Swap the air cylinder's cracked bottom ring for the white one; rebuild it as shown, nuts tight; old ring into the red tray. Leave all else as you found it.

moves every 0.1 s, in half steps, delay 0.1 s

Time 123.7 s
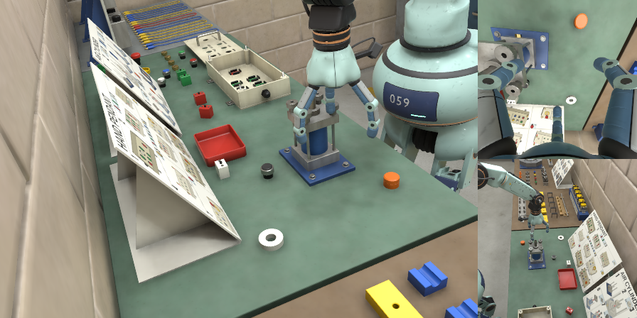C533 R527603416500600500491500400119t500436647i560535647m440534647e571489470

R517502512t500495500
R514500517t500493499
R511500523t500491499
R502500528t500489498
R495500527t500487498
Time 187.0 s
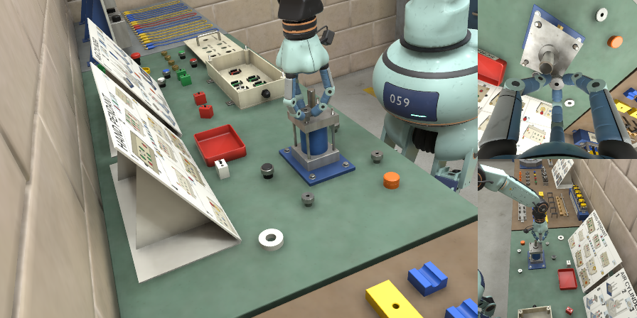C533 R515602431500600499532499405019t500481646i515509646m486508646e568487478

hold
Rt500513494i486489492m515491492
R500496500
R501474501
R500452500
R500440500
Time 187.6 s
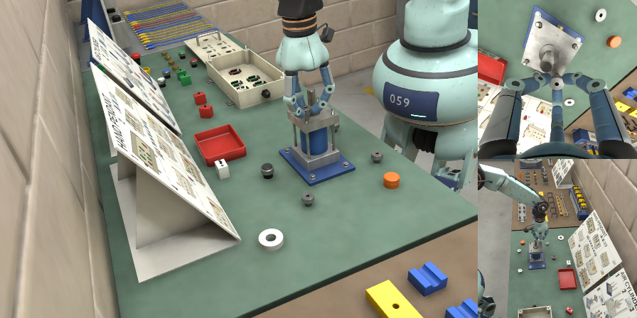C533 R515599431500600499532499405019t500481646i515509646m486508646e569486479

R500444497
R502466484
R504496469
R504526446
R508548429
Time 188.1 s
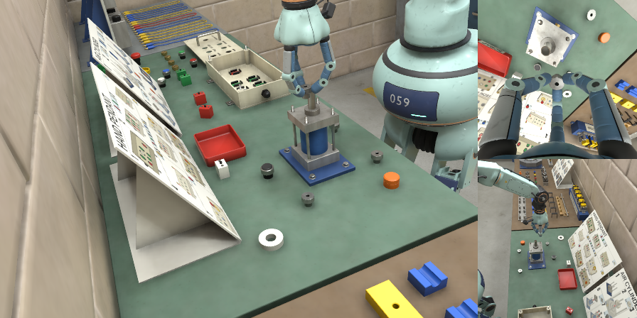C533 R516589428500600499531499405019t500481646i515509646m486508646e572484480

R508562421
R509568422i486489491m513491492
R506572425
R508572429
R508576432
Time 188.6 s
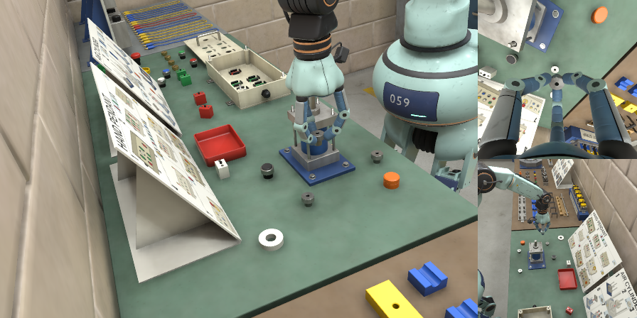C533 R517605408500600500531500405019t500481646i515508646m486508646e565496464

R506580437
R506580445
R506578456
R504568475
R500550492
